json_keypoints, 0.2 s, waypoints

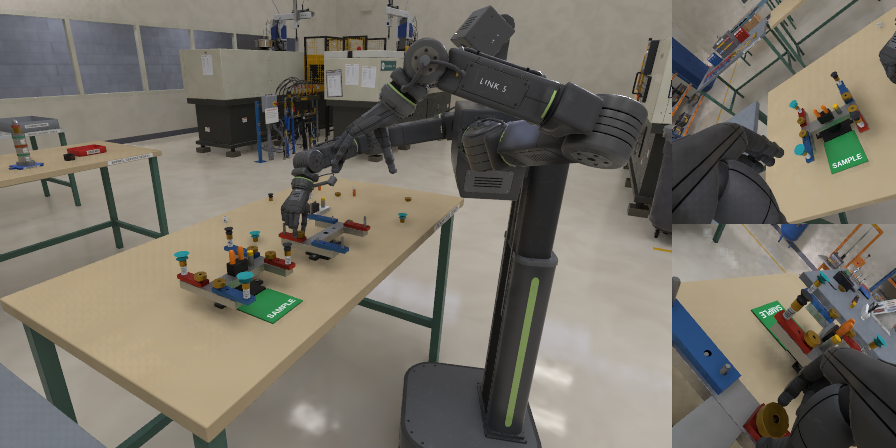R 537 169 87, 0 0 -100, 17 99 0, 19, tips 13 17 105, 13 61 105, 5 36 62, -8 34 55, -18 33 50. L 317 472 350, 0 0 -100, -100 0 0, 81, tips 13 10 103, 18 -89 104, 3 -89 105, -11 -90 102, -24 -88 86. Base. Camera 220 1203 521, 19 -91 -36, -98 -20 0
{"right": {"points": [537.4, 169.0, 207.1, 534.1, 150.1, 87.1, 540.8, 188.2, 87.1], "thumb": [12.8, 17.4, 104.5], "index": [12.7, 61.3, 105.3], "middle": [5.5, 36.2, 62.2], "ring": [-8.4, 33.6, 55.3], "little": [-18.1, 32.9, 49.9]}, "left": {"points": [317.6, 472.3, 469.5, 267.1, 472.1, 349.6, 367.7, 472.1, 349.4], "thumb": [12.6, 10.3, 103.3], "index": [17.8, -89.0, 104.3], "middle": [3.4, -89.5, 105.3], "ring": [-10.6, -90.1, 102.1], "little": [-23.7, -87.8, 85.8]}, "base": [0.0, 0.0, 0.000]}

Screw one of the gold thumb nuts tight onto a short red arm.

{"right": {"points": [536.9, 169.0, 206.1, 533.6, 150.0, 86.1, 539.9, 188.0, 86.1], "thumb": [13.3, 17.6, 104.6], "index": [12.6, 61.5, 105.3], "middle": [5.5, 36.4, 61.4], "ring": [-8.5, 33.8, 54.8], "little": [-17.8, 32.9, 50.5]}, "left": {"points": [317.6, 472.5, 469.5, 267.0, 472.2, 349.6, 367.6, 472.1, 349.4]}, "base": [0.1, 0.0, -0.001]}
